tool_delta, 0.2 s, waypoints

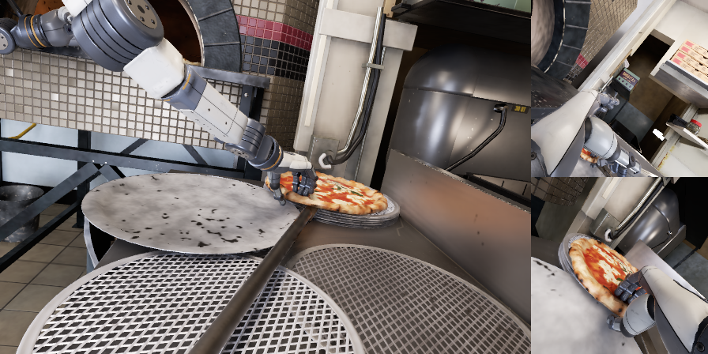R 93 229 741, 30 91 30, 63 -42 65, 34, tips 15 21 124, 21 71 126, 4 69 125, -12 69 122, -28 71 109. L -320 -75 713, 85 -5 -52, -46 41 -79, 96, tips 15 12 123, 21 -106 124, 4 -106 125, -13 -107 122, -28 -104 102. Camera 1133, 4 26 97, 99 -16 0

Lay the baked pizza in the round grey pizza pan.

R500499503499500501478t500505500i500490500m500492500r500492500l500492500 L500500500
